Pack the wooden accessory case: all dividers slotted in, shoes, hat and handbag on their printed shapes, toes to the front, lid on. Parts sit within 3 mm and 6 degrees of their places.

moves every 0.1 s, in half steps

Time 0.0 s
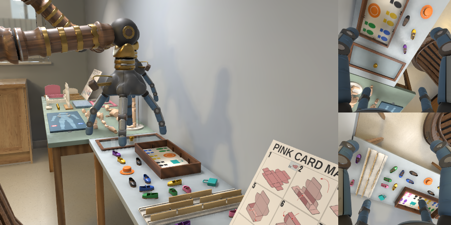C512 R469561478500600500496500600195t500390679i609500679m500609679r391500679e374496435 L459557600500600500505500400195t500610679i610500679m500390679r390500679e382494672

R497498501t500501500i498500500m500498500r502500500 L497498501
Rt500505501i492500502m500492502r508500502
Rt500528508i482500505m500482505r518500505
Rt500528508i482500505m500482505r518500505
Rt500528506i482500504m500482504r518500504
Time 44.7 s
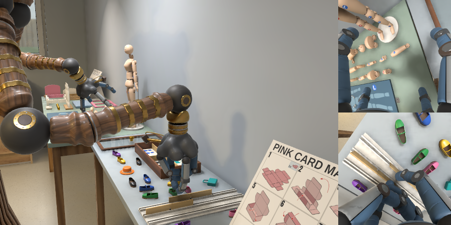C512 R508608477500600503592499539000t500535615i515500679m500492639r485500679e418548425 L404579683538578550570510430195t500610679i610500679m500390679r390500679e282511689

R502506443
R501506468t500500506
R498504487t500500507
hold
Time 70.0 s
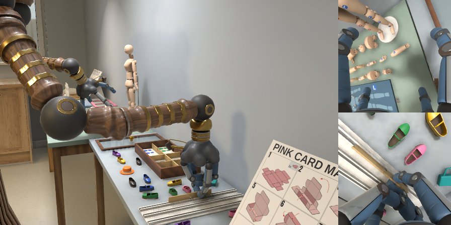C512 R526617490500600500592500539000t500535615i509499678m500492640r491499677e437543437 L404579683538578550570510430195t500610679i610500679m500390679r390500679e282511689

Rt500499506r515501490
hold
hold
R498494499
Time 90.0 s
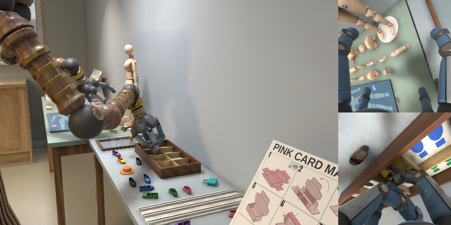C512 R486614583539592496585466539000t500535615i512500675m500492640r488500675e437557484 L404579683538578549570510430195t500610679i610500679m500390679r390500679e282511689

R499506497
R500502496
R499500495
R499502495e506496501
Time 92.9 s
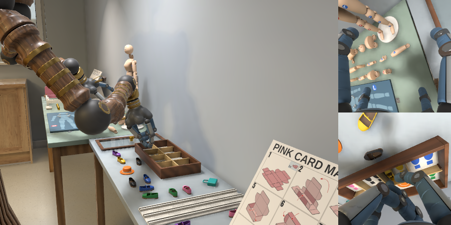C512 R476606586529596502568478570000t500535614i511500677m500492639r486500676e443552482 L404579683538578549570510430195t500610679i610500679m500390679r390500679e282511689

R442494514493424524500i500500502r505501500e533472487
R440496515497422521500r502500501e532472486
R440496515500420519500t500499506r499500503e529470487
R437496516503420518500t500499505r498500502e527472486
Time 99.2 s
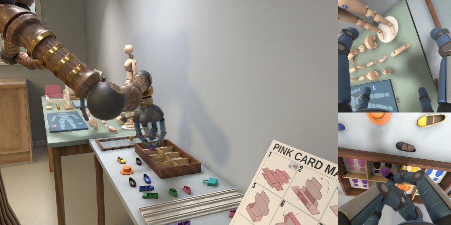C512 R484603574514599503525493597000t500535615i511500675m499493639r488500675e456538469 L404579683538578549570510430195t500610679i610500679m500390679r390500679e282511689

R595502447501578468500e484518504
R595502450505576465500e482518506
R590502451505566468500e485516505
R583502455508554472500e491514504
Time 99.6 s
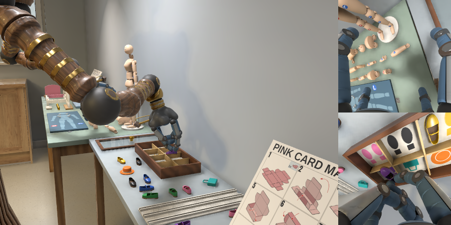C512 R505603562534594490572481567000t500535615i511500675m499493640r488500675e452542469 L404579683538578550570510430195t500610679i610500679m500390679r390500679e282511689

R567506463506538478500e493508500
R550508472505522484500
R529506483502510492500
R512506491
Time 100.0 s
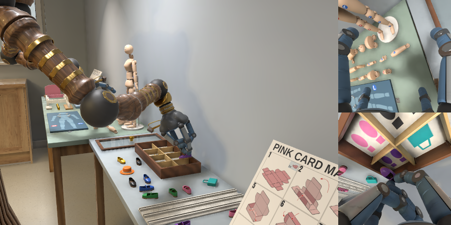C512 R520605554543589484583468546000t500535615i511500675m499493640r488500675e451543469 L404579683538578549570510430195t500610679i610500679m500390679r390500679e282511689

R503504495
hold
hold
R498498499
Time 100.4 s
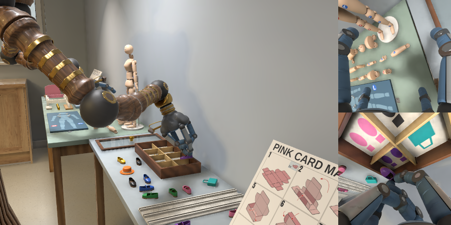C512 R520605554543589484583468546000t500535615i511500675m499493640r488500675e451543469 L404579683538578549570510430195t500610679i610500679m500390679r390500679e282511689

hold
hold
R500510496501500498500
R501520494502500497500
R501524494
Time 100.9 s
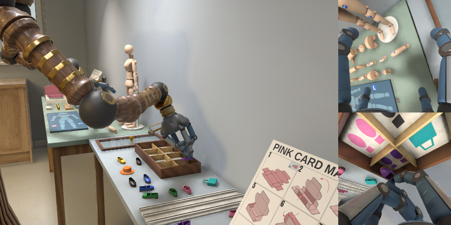C512 R521608554544588484583467546000t500535615i511500675m499493640r488500675e450544468 L404579683538578549570510430195t500610679i610500679m500390679r390500679e282511689

R501526494
R500526493
R499524495
R500516496
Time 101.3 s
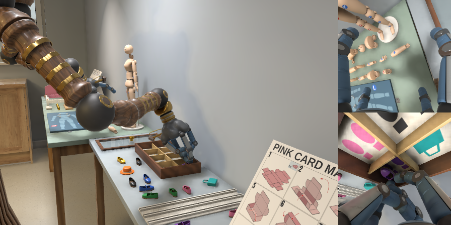C512 R521614553544588484583467546000t500535615i511500675m499493640r488500675e448546468 L404579683538578549570510430195t500610679i610500679m500390679r390500679e282511689

R499510497
R499504497
R500502496
R500502496
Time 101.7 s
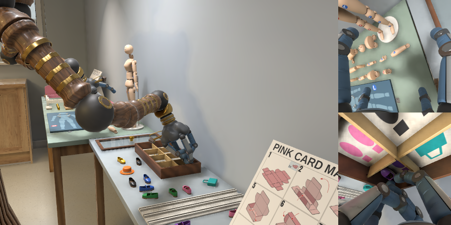C512 R521615553544588484582467546000t500535615i511500675m499493640r488500675e448546469 L404579683538578549570510430195t500610679i610500679m500390679r390500679e282511689

R499504495e506496501
R499504495
hold
R500504496
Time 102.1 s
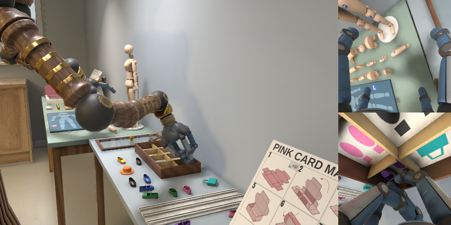C512 R521616553545588485582466546000t500535615i511501675m499493640r488501675e448546468 L404579683538578549570510430195t500610679i610500679m500390679r390500679e282511689

Rt500499506
Rt500499505
hold
Rt500499506i506500502r496500500
Rt500499507i510500503r493500500
Ri510500502
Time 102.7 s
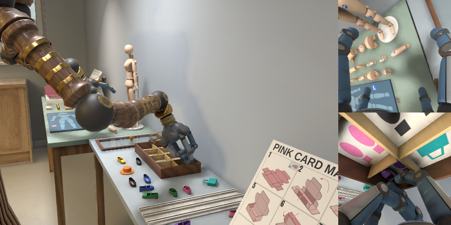C512 R521616552544588485582466546000t500535614i512502674m499492639r488501673e448546468 L404579683538578549570510430195t500610679i610500679m500390679r390500679e282511689

Rt500500507i511499503r491500502
Ri513499505r489499505
R499504497498502499500i515499507r487498507
Rt500499506r489498506
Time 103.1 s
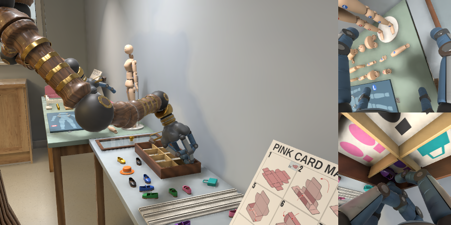C512 R521616552544588485583466545000t500535615i514501674m499493640r488501672e448546468 L404579683538578549570510430195t500610679i610500679m500390679r390500679e282511689

Rt500499505i515499507r491497506
Ri515500507
Rt500499506i515500507r492496505
Rt500500507i515501506r491496506
Ri514501505r489495506
Ri512502504r488495506
Rt500499507r486495507
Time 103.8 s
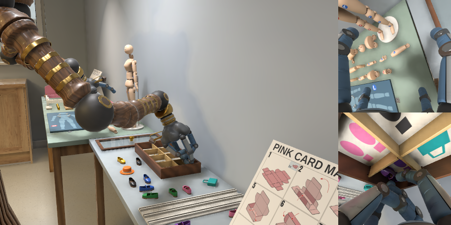C512 R522615552545588485582466545000t500535615i516501677m499492640r489501673e448546468 L404579683538578549570510430195t500610679i610500679m500390679r390500679e282511689

Ri511503503r484495507
R498504499t500499506i511502503r484495508
R498500499t500499505i511502503
R494488499i512500505r484496508
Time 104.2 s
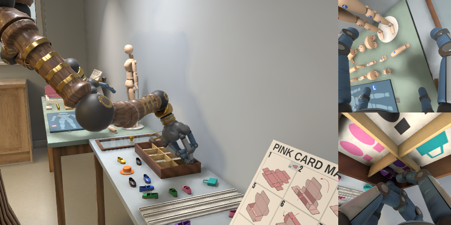C512 R521615552544588485582466545000t500535614i516503675m499492640r485499675e448546468 L404579683538578549571510430195t500610679i610500679m500390679r390500679e282511689

R488478500499500502500t500499506i512499506r484497507
R477468503497492505500t500500507i509496505r488499505
R463464508494480510500i501494502r496502501
R443470517492466516500i492497498r508503498e518480490
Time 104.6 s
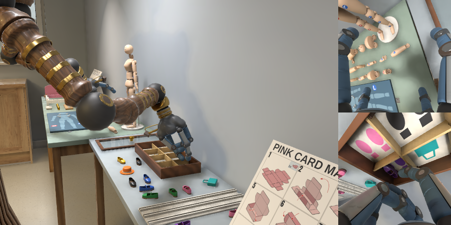C512 R515608554541590487579472555000t500535615i525499681m499492639r474499680e449545466 L404579683538578549570510430195t500610679i610500679m500390679r390500679e282511689

R427478524490452524500i491500498r509502499
R415486528490438532500i492502499r507501500
R407492530492430533500t500499506i493501500r507500500
R403496530495426532500t500499505r507500499e519476488
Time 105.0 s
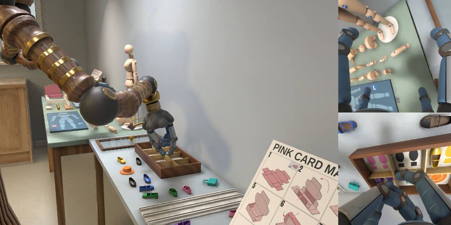C512 R495606561525597496547491588000t500535615i515500680m499493640r483500680e452540463 L404579683538578549570510430195t500610679i610500679m500390679r390500679e282511689

R403496530498424531500e520474491
R402496532503424530500t500499506e517478491
R402496532509424528500t500500507
R402496532513422524500
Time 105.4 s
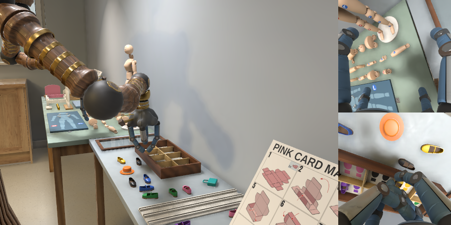C512 R474606569504600508493493599000t500535615i513500679m499492639r487500679e456536461 L404579683538578549570510430195t500610679i610500679m500390679r390500679e282511689

R402496532515422521500
R405498529518426520500
R414502527520434517500
R432506524518448513500t500499506
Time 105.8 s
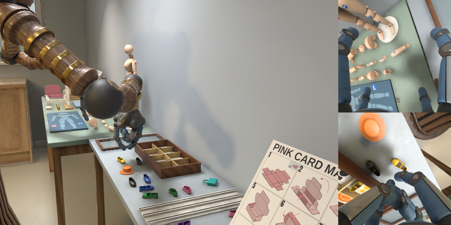C512 R453606576485597518446477581000t500535615i513500679m499493640r488500679e456535460 L404579683538578549570510430195t500610679i610500679m500390679r390500679e282511689

R449510518515464509500t500499505m501492488
R470512510510480506500
R485510502505492503500t500499506
R493506500t500499507
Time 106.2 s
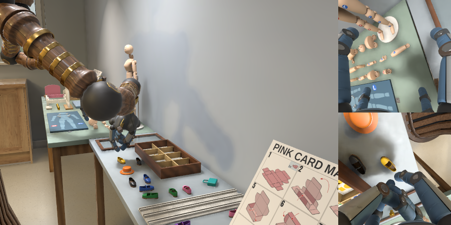C512 R448608579479596521436471571000t500535614i513500679m499492640r488500679e455536460 L404579683538578549570510430195t500610679i610500679m500390679r390500679e282511689

R498502499500500500500t500500507
hold
hold
Ri507500501r493500501
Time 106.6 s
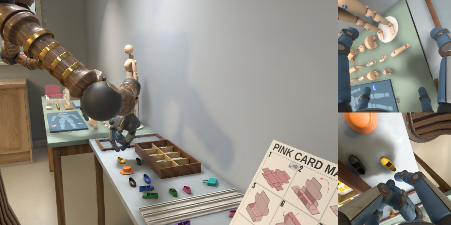C512 R448608579479596520436471571000t500535615i513500679m499493640r488500679e455536460 L404579683538578549570510430195t500610679i610500679m500390679r390500679e282511689

Rt500499506
Rt500499505i507500500r493500500
Ri503500499
Rt500499506r499500500
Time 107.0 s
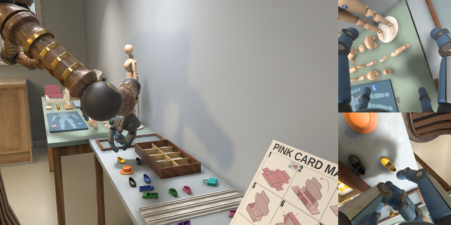C512 R448608579479596520436471571000t500535614i519500679m499492640r480500679e455536460 L404579683538578549570510430195t500610679i610500679m500390679r390500679e282511689

Rt500499507
hold
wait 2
R499506495500502500500
R498516492500504500500t500499506
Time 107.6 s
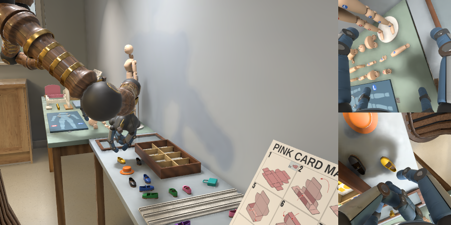C512 R448609579479596520437471572000t500535615i520500679m499492640r480500679e455537460 L404579683538578549570510430195t500610679i610500679m500390679r390500679e282511689

R497524489500506500500t500499505
R500528488500508500500e490508489
R500526493t500500506
R497520498t500500507m500492488
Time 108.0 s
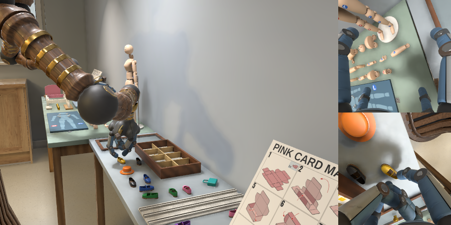C512 R448615577480596521440471575000t500534614i520500679m500492639r480500679e453539459 L404579683538578549570510430195t500610679i610500679m500390679r390500679e282511689

R495514501
R495510501
hold
R499500497
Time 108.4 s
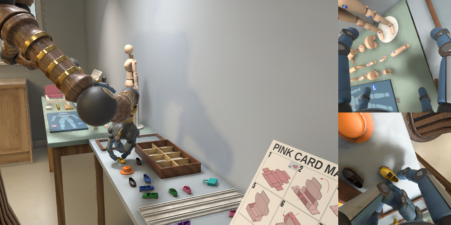C512 R447617578480596521440471574000t500535615i520500679m499492640r480500679e452540459 L404579683538578549570510430195t500610679i610500679m500390679r390500679e282511689

Rt500499505
Rm501492488
Ri493500499r507500499
Rt500500506i484500491r516500491
Rt500500507i484500491r516500491
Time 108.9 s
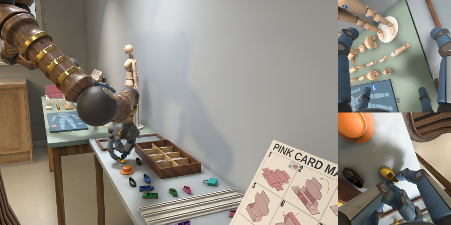C512 R447618577480596521440471574000t500534614i513500677m500492640r487500677e452540459 L404579683538578549570510430195t500610679i610500679m500390679r390500679e282511689

Ri485500490r515500490
Ri485500490r515499490
hold
hold
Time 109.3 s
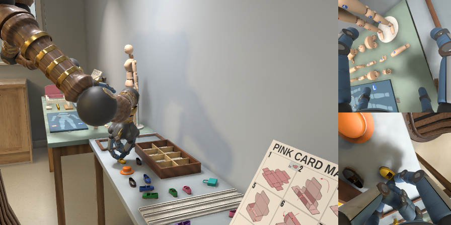C512 R447617577480596521440471574000t500534615i511500675m500492640r489500676e452540459 L404579683538578549570510430195t500610679i610500679m500390679r390500679e282511689

Rt500499506
Rt500499505
Ri485501490
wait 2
R499496497
R499492497
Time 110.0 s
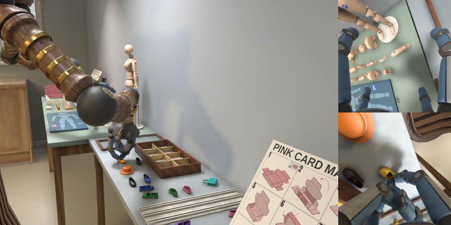C512 R447617577480596521440471574000t500534614i511500675m500492639r489500676e452540459 L404579683538578549570510430195t500610679i610500679m500390679r390500679e282511689

R501484498
R504474498500502500500
R510464499500504500500
R518458501500508500500
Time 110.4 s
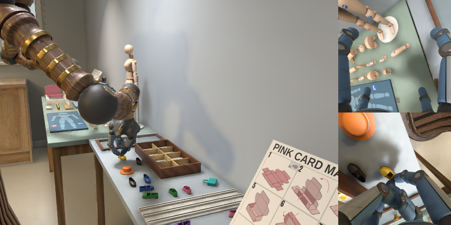C512 R448612577481596522441471575000t500534614i511500675m500492640r489500676e453538459 L404579683538578549570510430195t500610679i610500679m500390679r390500679e282511689

R527460505497520501500
R535464507496532500500
R536476510494548499500
R536488510493562500500
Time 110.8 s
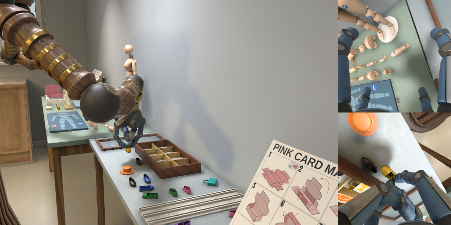C512 R456605579486596522461474588000t500534614i511501675m500492639r489499676e454538460 L404579683538578549570510430195t500610679i610500679m500390679r390500679e282511689

R535494512495570501500
R535496512496574500500e476530516
R534498509498574499500e474530517
R534498509500574500500
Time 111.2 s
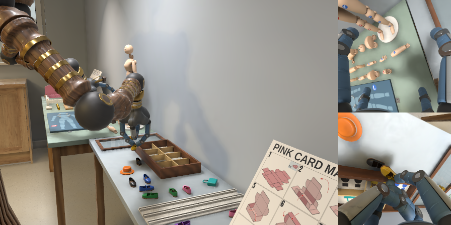C512 R465604582498597524514477596000t500534614i511501675m500492640r489499676e448545463 L404579683538578549570510430195t500610679i610500679m500390679r390500679e282511689

R534498509503574499500
R533498511504574500500
R533498511507574500500
R535498512510572499500e461534526
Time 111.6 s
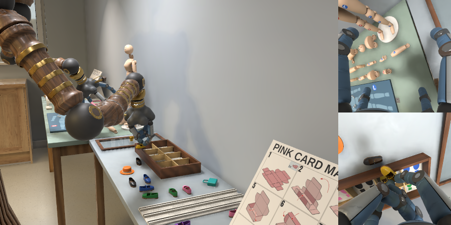C512 R473604585510597524564475572000t500534614i511501675m500492640r489499676e439554469 L404579683538578549570510430195t500610679i610500679m500390679r390500679e282511689

R536498510512564500500e470526526
R538500511510552499500
R534504509507538500500
R528506508505524499500
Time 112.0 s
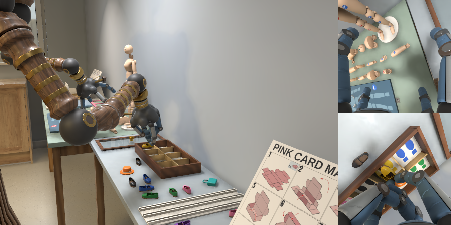C512 R481604587519595525587472542000t500534614i511501675m500492639r489499676e434558474 L404579683538578549570510430195t500610679i610500679m500390679r390500679e282511689

R519506504504510498500
R508504502
R502502501
hold
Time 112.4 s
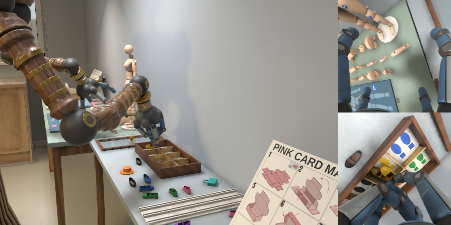C512 R485605589521595525589471535000t500534614i511501675m500492640r489499676e434559475 L404579683538578549570510430195t500610679i610500679m500390679r390500679e282511689

hold
R499498497
R499500497
R498508499500498500500
R497518501500496500500
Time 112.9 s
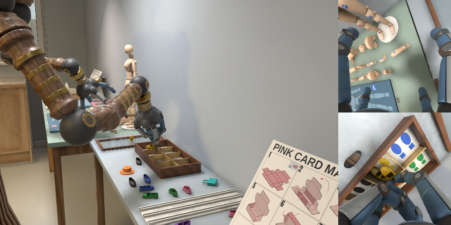C512 R485606589521595525589471535000t500534614i511501675m500492640r489499676e433559475 L404579683538578549570510430195t500610679i610500679m500390679r390500679e282511689

R496524502498496499500
R496528502498496499500
R496526502500498500500e499500502
R498524499
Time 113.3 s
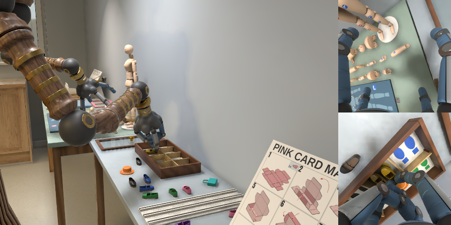C512 R484612590520595525588471538000t500534614i511501675m500492640r489499676e433559476 L404579683538578549570510430195t500610679i610500679m500390679r390500679e282511689

R499516497
R497510498
R498504499
R498502499
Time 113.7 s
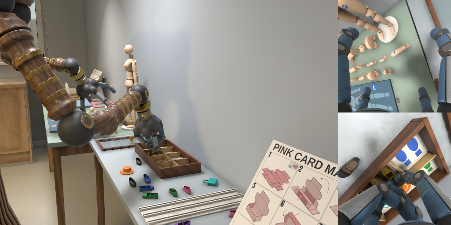C512 R484615590520595525588471538000t500534614i511501675m500492639r489499676e432560476 L404579683538578549570510430195t500610679i610500679m500390679r390500679e282511689

R498502499
R498504499
hold
R498504499
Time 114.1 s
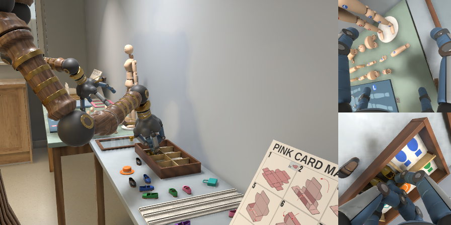C512 R484615590520595525588471538000t500534614i512501675m500492640r489499675e432560476 L404579683538578549570510430195t500610679i610500679m500390679r390500679e282511689

Rt500500506m500492487
Rt500500507
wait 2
Ri505500500r495500500
Ri507500500r493500500
Rt500499506r493500501
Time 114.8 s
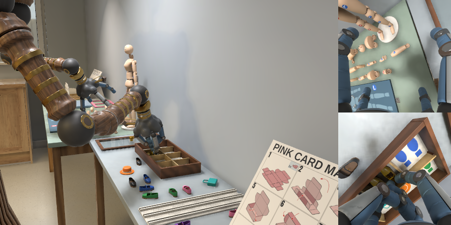C512 R484616590520595525588471538000t500535615i512501673m499492640r487499674e432560476 L404579683538578549570510430195t500610679i610500679m500390679r390500679e282511689

Rt500499505i510500502r493500501
Ri511500505r500500501
Rt500500506i509499506r504500501
Rt500500507i504499504r507500500
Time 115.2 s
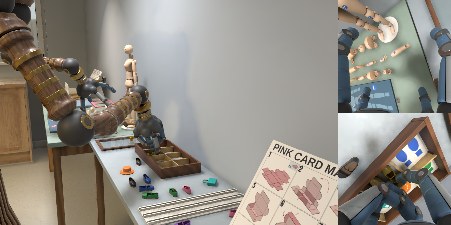C512 R484616590520595525588471538000t500534614i514502672m499492639r483499675e431560476 L404579683538578549570510430195t500610679i610500679m500390679r390500679e282511689

Ri500498503r507500499
Ri499498502r502500499
Ri499498502r499500499
Ri502498503r498500500
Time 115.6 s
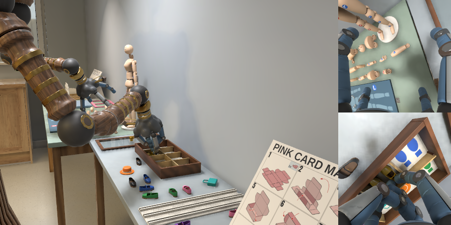C512 R484616590520595525588471538000t500535614i511501674m499492639r489499675e431560476 L404579683538578549570510430195t500610679i610500679m500390679r390500679e282511689

Rt500499505i506499504r498500500
Ri510499505m501492488
R498498499i512500504
R498496499t500500506i510500503
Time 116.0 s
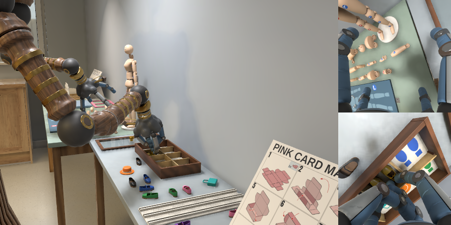C512 R484616590520595525588471538000t500534614i512501675m500492640r487499675e432560476 L404579683538578549570510430195t500610679i610500679m500390679r390500679e282511689

R496486500t500500507i509500502
R494474494i510501502
R501466479498508503500i506501502
R509464461497518505500i498500501r500500501e508496491
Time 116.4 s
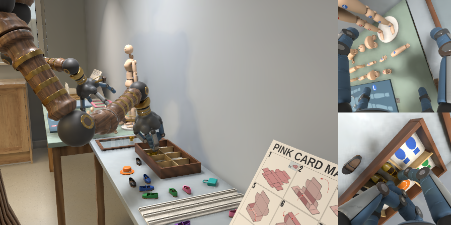C512 R484611588520595524589472536000t500535614i522502677m500492639r487499675e432560476 L404579683538578549570510430195t500610679i610500679m500390679r390500679e282511689

R522470436495532509500i493499500r502500502e501498487
R533478415493546512500t500499506r503500501e494502487
R541488396490556513500t500499505i493499499r502500501e491504488
R549494384487564513500i494499499r500501502e493502489
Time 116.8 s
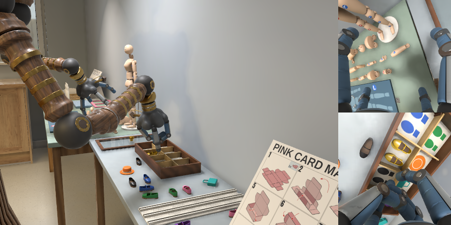C512 R489606574519597515597480512000t500534615i516501677m500492640r489499676e430561472 L404579683538578549570510430195t500610679i610500679m500390679r390500679e282511689

R551496381487568511500t500500506i495499500e496500491
R552498379484568507500t500500507i498500502e499498490
R552498379482568503500i501500502m500492488r500500501e502498492
R552498379483568501500i501500501e507494492
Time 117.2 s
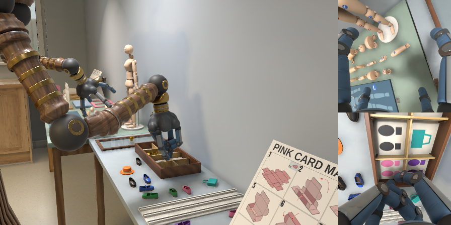C512 R502606544514599494590485459000t500535614i512500679m500492639r488500679e428561469 L404579683538578549570510430195t500610679i610500679m500390679r390500679e282511689

R552498379483568497500e509492489
R552498379481568493500e512492488
R549500384482564491500t500499506e512492491
R544504396483556490500t500499505m500492487e512490491
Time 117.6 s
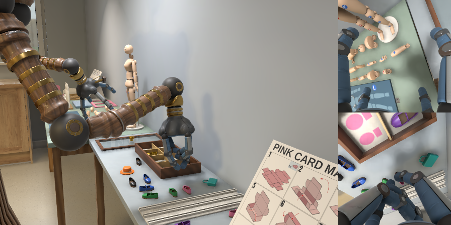C512 R511605521510597478563477426000t500535615i512500679m500492640r488500679e430560466 L404579683538578549570510430195t500610679i610500679m500390679r390500679e282511689

R534508416486544489500e509492493
R524512437489532491500t500500506e505496496
R514512462494518494500t500500507
R507510481
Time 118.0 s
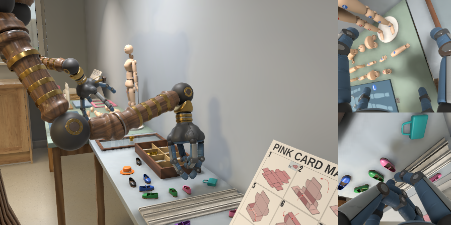C512 R518608504508594467536467413000t500535614i512500679m499492639r488500679e431559465 L404579683538578549570510430195t500610679i610500679m500390679r390500679e282511689

hold
hold
hold
Rt500499506
